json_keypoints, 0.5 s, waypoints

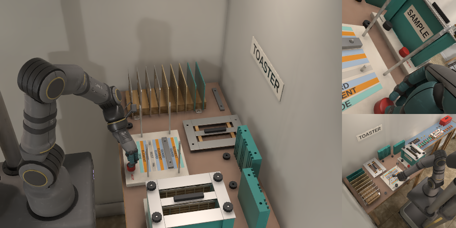R 302 102 57, -1 0 -100, 34 -94 0, 8, tips 13 29 104, 18 49 105, 3 50 105. Base. Camera 275 -780 1009, 13 75 -65, 99 -17 0
{"arm": {"points": [303.1, 102.4, 177.3, 297.6, 115.4, 57.3, 307.1, 89.1, 57.2], "thumb": [12.6, 29.0, 104.4], "index": [18.0, 49.3, 104.9], "middle": [3.1, 49.8, 104.8]}, "base": [0.0, 0.0, 0.000]}

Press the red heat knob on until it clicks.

{"arm": {"points": [302.1, 101.6, 167.6, 298.7, 111.9, 47.7, 305.5, 93.1, 47.5], "thumb": [13.4, 36.3, 101.9], "index": [17.5, 43.5, 103.2], "middle": [3.1, 46.5, 103.9]}, "base": [-0.3, -0.6, 0.000]}
